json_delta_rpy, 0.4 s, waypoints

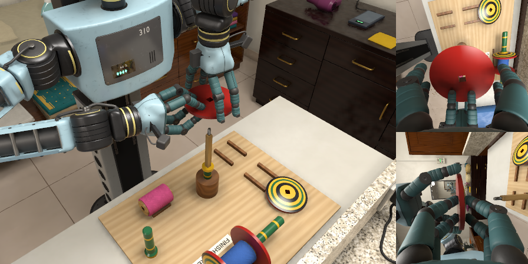R 412 -38 328, 20 97 -14, -3 -14 -99, 5, tips 19 -11 130, 19 11 131, -19 11 131, -19 -11 131. L 420 2 338, 0 0 -100, 98 -19 0, 112, tips 19 68 130, 19 -67 131, -19 -67 130, -19 67 131. Base. Camera 831 -404 769, -55 49 -68, 66 75 1

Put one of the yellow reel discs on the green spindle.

{"right": {"position": {"x": 0.4, "y": 0.4, "z": -15.0}, "grip": 0.00, "thumb": {"thumb_x": 0.0, "thumb_y": 19.0, "thumb_z": -9.9}, "index": {"index_x": 0.0, "index_y": -29.0, "index_z": -18.1}, "middle": {"middle_x": 0.0, "middle_y": -28.9, "middle_z": -18.1}, "ring": {"ring_x": 0.0, "ring_y": 29.0, "ring_z": -18.1}}, "left": {"position": {"x": 23.6, "y": 110.6, "z": 32.0}, "rotation": {"roll": -0.3, "pitch": -0.3, "yaw": -3.7}, "thumb": {"thumb_x": -0.2, "thumb_y": 1.5, "thumb_z": -0.6}, "index": {"index_x": 0.0, "index_y": -2.1, "index_z": -0.7}, "middle": {"middle_x": 0.0, "middle_y": -1.5, "middle_z": -0.7}, "ring": {"ring_x": 0.0, "ring_y": 1.9, "ring_z": -0.7}}, "base": {"forward": 0.0, "left": -0.1, "turn_left": 0.0}}
